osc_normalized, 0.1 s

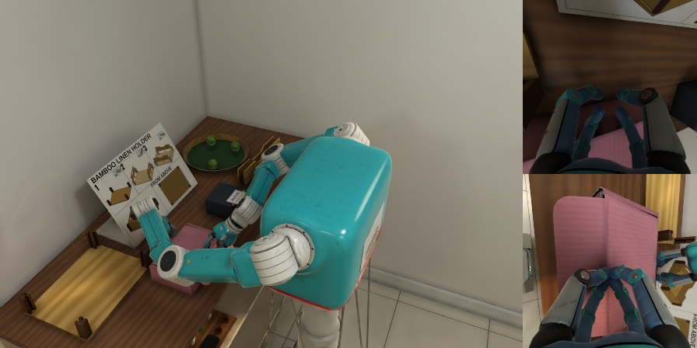R 382 60 95, 54 37 -76, 73 -65 21, 1, tips 0 -8 123, 9 0 123, 0 7 122, -9 0 122. L 574 48 66, 8 -37 -93, 71 -63 31, 27, tips 0 20 123, 20 0 123, 0 -20 124, -20 0 123. Base. Camera -299 986 1261, 37 -71 -60, -89 -45 -2

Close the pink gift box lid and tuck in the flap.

[0.043, 0.002, -0.009, 0.000, 0.000, 0.000, 0.96, 0.000, 0.000, 0.000, 0.000, 0.000, 0.000, 0.000, 0.000, 0.000, -0.003, 0.000, -0.006, 0.000, 0.000, 0.000, 0.000, 0.000, 0.000, 0.53, 0.000, 0.000, 0.000, 0.000, 0.000, 0.000, 0.000, 0.000, 0.000, 0.000, 0.000, 0.000, 0.000, 0.000, 0.000]
